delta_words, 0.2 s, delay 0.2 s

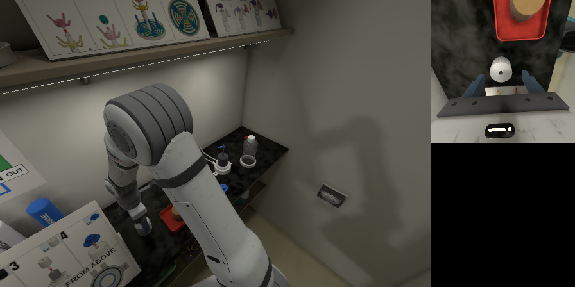R -288 647 352, 0 100 0, 73 0 -68, 82. Base. Camera 726, 0 61 79, 100 0 0

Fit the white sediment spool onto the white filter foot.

R left 2 down 31 away 5 tipaway 0 B500500500
